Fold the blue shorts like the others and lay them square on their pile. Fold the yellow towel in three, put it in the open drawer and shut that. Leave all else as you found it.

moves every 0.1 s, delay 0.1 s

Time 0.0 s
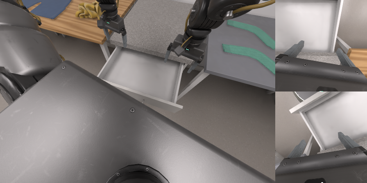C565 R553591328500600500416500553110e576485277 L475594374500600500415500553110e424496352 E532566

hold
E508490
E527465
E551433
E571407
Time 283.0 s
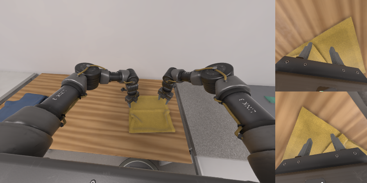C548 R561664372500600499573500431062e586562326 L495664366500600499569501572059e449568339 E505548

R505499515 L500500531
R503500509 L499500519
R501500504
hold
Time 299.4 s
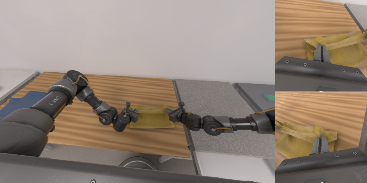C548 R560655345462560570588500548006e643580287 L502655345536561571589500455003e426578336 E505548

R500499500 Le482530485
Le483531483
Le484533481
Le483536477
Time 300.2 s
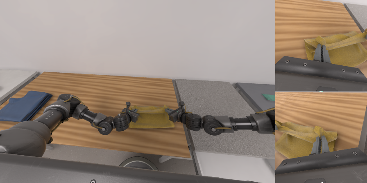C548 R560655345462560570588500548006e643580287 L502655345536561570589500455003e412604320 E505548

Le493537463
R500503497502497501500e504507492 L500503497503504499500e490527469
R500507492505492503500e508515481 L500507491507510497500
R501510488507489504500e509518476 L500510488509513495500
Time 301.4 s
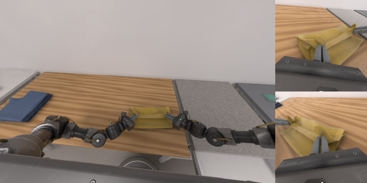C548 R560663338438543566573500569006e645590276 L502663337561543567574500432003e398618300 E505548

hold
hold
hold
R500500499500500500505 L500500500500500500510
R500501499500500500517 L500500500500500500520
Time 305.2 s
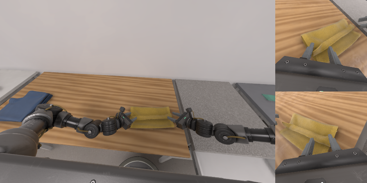C548 R566656335450558564579501561047e651580273 L497655334554562557572501431047e393605309 E505548

R498496508492506494500 L502493506491498508500
R498496508492506494500 L501494507491497508500
R498496507491507494500 L499496508490496508500
R497497508490507494506 L498496510489495509506
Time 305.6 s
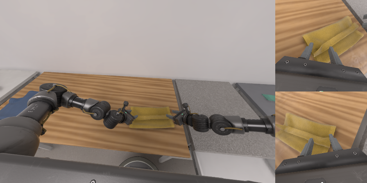C548 R565655338461569561584500554052e648576280 L498652336545573552574501433052e403586326 E505548

R496498509488509493500 L499497511486494510500
R495499510486510492504 L500498512484492511504
R494500511484511491500 L502501511483490510500
R495502510483511492504 L503503509483488508504
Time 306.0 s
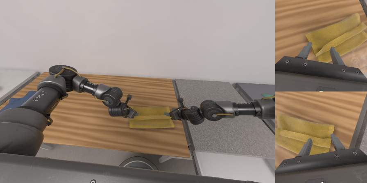C548 R563654341474580553590501544062e640567294 L498650341532585541580500439062e420569337 E505548

R495503509483511492500 L505503507484487507500
R494503508484510493503 L507504506485486507503
R494503507484510494500 L509504505486485506500
R494505506485510495503 L510506504487484506503
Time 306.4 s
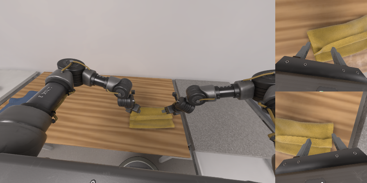C548 R561655345488592537595500531069e624558310 L501652344517595527589497455069e433563340 E505548

R494505505485509495500 L510507504488484505500
R494505504487508496500 L510508503490484504500
R494504504488508497500 L510508502491484504500
R494505503489507498505 L510509501492485503505
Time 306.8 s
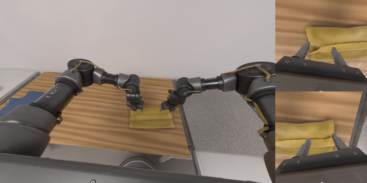C548 R559657347497598521598499519072e612555318 L504654345507599515597497476072e443563340 E505548

R495505502490506499500 L510509501492486503500e521503498
R496506502491505499500 L508509501494488502500e517502498
R496506502492505499500 L508508500495488501500e515503498
R496505501493504499500 L507508500495489501500e513504498
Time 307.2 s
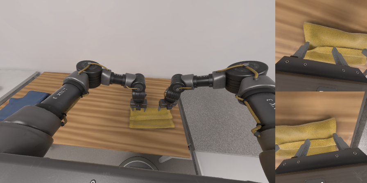C548 R557659348499600508599500512077e605556321 L508658346501600506600499494077e451565339 E505548

R495505501494504499500e487502505 L506509500495489501500e511507497
R496503500496503500503 L505507500497492501503
hold
hold
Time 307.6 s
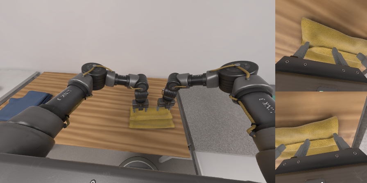C548 R556661348500600500600500507080e600557322 L510661346500600501600500507080e455568338 E505548

R500500500500500500500
hold
hold
hold
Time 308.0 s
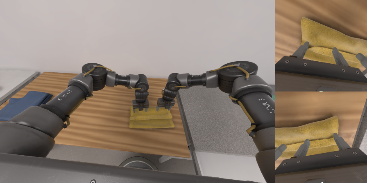C548 R556661348500600500600500506080e600558323 L510661346500600501600500507080e456568338 E505548

R501502501 L500502500
R501504501 L500504501
R501506502 L500506501499500500500
R500506502 L500506502
R500507502 L500507502
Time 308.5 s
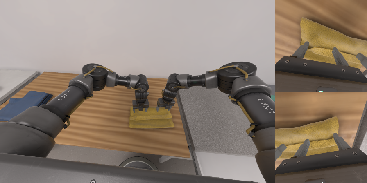C548 R556662349500600500600500507080e599559323 L510662346500600500600500507080e456569338 E505548

R499507501 L500507501500500499500
R500508501 L499508501
R500508501 L499508501
R500510501 L500510501
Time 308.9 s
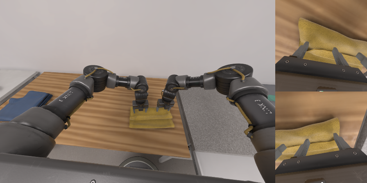C548 R556665350500600500600500507080e599561323 L510665347500600500600500507080e456570337 E505548

R500511500 L501511500
R500511499 L500511499
R500510498 L500510498
R500506493 L500506493
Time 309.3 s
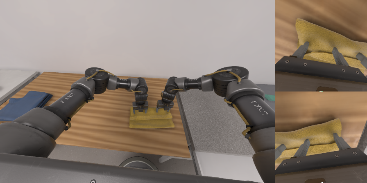C548 R556669350500600500600500507080e598564323 L510669347500600500600500507080e456573337 E505548

R500503488 L501502489500500500497
R501498486 L501498486500500500509
R501496486 L501496486
R502494487 L501494486
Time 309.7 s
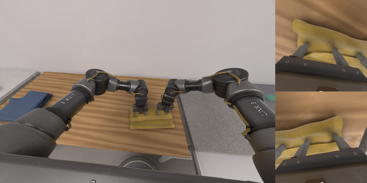C548 R556671346500600500600500507080e599565322 L510670343500600500600500507078e456575336 E505548

R501494487 L501494487
R501494486 L501494486
R501495486499500500500 L501495486
R501497487 L501497486
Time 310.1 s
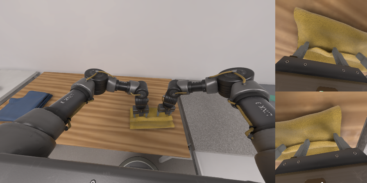C548 R557668341500600500600500507080e602563321 L511668338500600500600500507079e456574337 E505548

R501498487 L501499487
R501500488 L501501488
R500502488 L501502489
R500503490 L501503489e503499500
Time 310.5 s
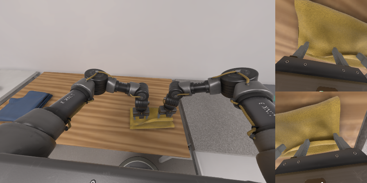C548 R557668336500600500600500507080e604563320 L511668333500600500600500507079e456575337 E505548

R501503490e500500500 L500503490e505497500
R501503492 L500503492e503494501
R501503493 L500503493e504496500
R501504494 L500504494e503499500
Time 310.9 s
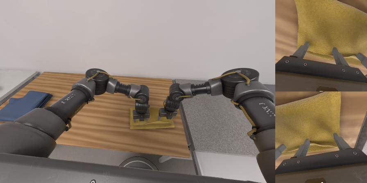C548 R557669332500600500600500507080e605563320 L511669329500600500600500507079e457574337 E505548

R501504494 L500503495
R500505494 L500504495
R500504495 L501504495
hold
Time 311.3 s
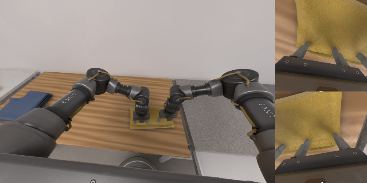C548 R557670330500600500600500507080e606564320 L511670327500600500600500507079e458574336 E505548

hold
hold
R497497499500503499500 L497496503500504500500
R494493499501506499500 L494493508500507500500
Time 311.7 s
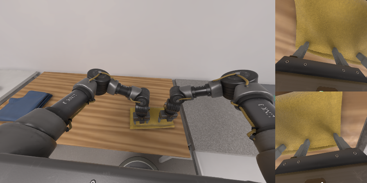C548 R557671329500600500600500506080e606565320 L511671327500600500600500507079e458574336 E505548

R492491502501506500500 L492491514500507500500
R492492507500505500500 L493493518500504500500
R495494518 L496494525
R499495529500501500500 L500495530
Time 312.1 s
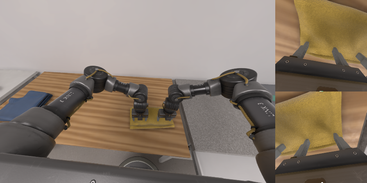C548 R555668331500600500600500499080e604564321 L509668332500600500600500499079e456571337 E505548

R502498530 L501498528
R502501524 L501501521
R501507514 L500507513
R500510508 L500510507
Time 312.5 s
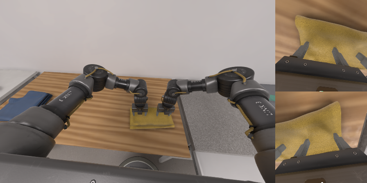C548 R555667341500600500600500499080e601563321 L509667342500600500600500499079e455569337 E505548

R500509503 L500509502
L500504501
hold
L500500500
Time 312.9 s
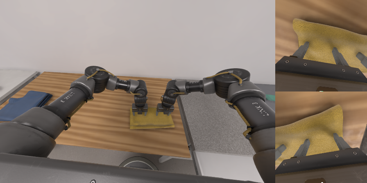C548 R555670343500600500600500499080e600565322 L509670343500600500600500499079e456571337 E505548

hold
R500501500 L500501500
R500502500 L500502500
R500503500 L500503500
R500503500 L500504500
R500504500 L500504500
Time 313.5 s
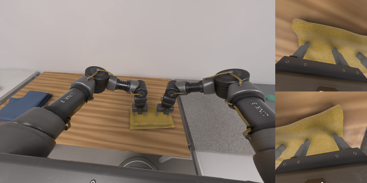C548 R555671343500600500600500499080e600565322 L509671343500600500600500499079e456572337 E505548

R500504500 L500504499
R500504500 L500504499
R500504499 L500505500500501500500
R500500500 L500500500500500500500
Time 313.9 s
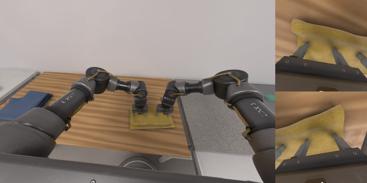C548 R555672343500600500600500499080e600566322 L509672343500600500600500499079e457573337 E505548

hold
hold
hold
hold
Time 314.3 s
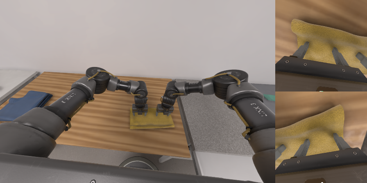C548 R555672343500600500600500499080e600566322 L509672343500600500600500499079e457572337 E505548

hold
L500501500500501500500
R497501498 L498501499
R495501496500501500500 L495501498500502500500
R492500494500502500500 L492501498
R491500493500503500500 L490501497500502500500
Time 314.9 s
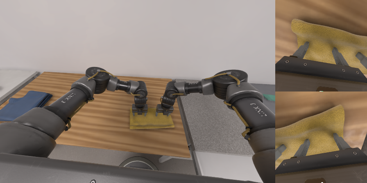C548 R554672342500600500600500498080e599567322 L509672343500600500600500498079e456572337 E505548

R488501492500503500500 L488501497500503500500
R487501491500503500500 L487501496500503500500
R485501490500503500500 L486501496500503500500
R485501490500503500500 L485501495500504500500
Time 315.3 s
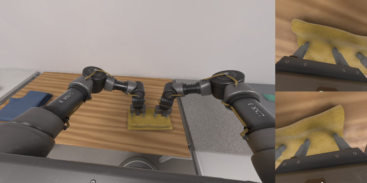C548 R550672339501600501600499495080e597568322 L505672342500600500600500494079e452572338 E505548

R485501489500504501500 L485501495500504500500
R486500490500504501500 L486501496500504500500
R487500491 L488501496
R489501493499502500500 L489501497499503500500
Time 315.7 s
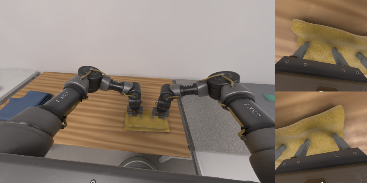C548 R545672335500600501599500490080e595569323 L500672340500600501599500490079e448572338 E505548

R491501494499502500500 L490501498
R493501496500502500500 L492501498500502500500
R496501497 L495501499
hold
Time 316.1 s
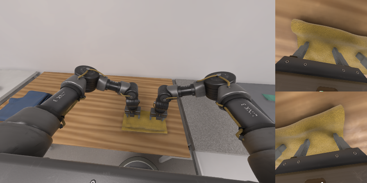C548 R542672333500600500599500487080e592570324 L496672339500600500599500487079e444571339 E505548

hold
hold
B496500500
B486500500
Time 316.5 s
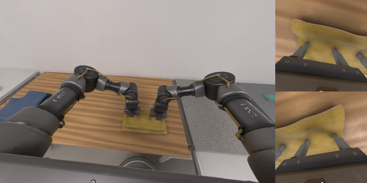C548 R541672333500600501599500487080e592570324 L496672339500600501599500486079e444571339 E505548

R500500499 B471500500
B457500500
B447500500
B442500501
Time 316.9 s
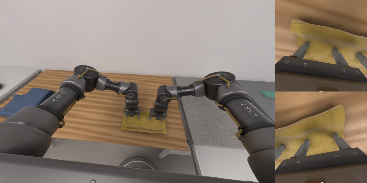C548 R541672332500600500599500487080e592570324 L496672338499600500599501486079e444571339 E505548

R500500497 B441500501
B446500500
B454500500
B466500500
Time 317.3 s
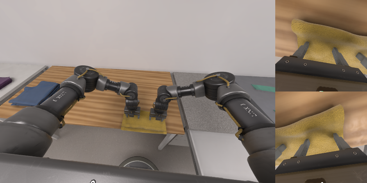C548 R541672333500600501599500487080e592570327 L496672339500600501599501486079e444571342 E505548

B481500500
hold
hold
hold
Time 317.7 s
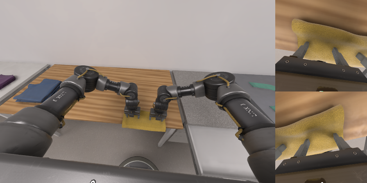C548 R541672333500600501599500487080e592570324 L496672339500600501599501486079e444572340 E505548

hold
hold
hold
hold
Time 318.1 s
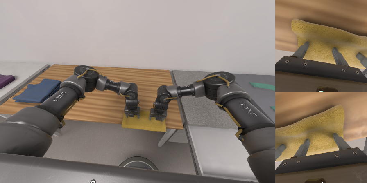C548 R541672333500600501599500487080e592570324 L496672339499600501599501486079e444571339 E505548

hold
hold
R500500500 L500500500
hold
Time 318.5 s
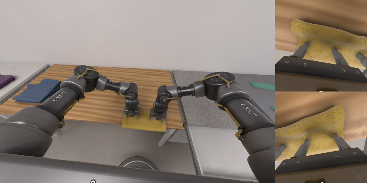C548 R541672333500600501599500487080e592570324 L496672339499600500599501486079e444571339 E505548

hold
hold
hold
hold
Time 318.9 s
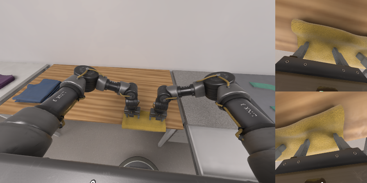C548 R541672333500600501599500487080e592570324 L496672339499600500599501486079e444571339 E505548

hold
R500495500 L500495500
R500489500500500500503 L500489500500500500503
R500484500 L500484500
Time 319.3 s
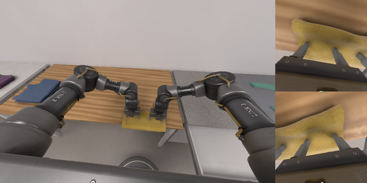C548 R541671333500600500599500487080e592570324 L496671339499600500599501486079e444571339 E505548

R500483500500501500505 L500483500500499500500
R501482500501503500500 L499482500501496500503
R503482499502506500500 L498482499503493499505
R504483499504510500500 L496484499504489498500
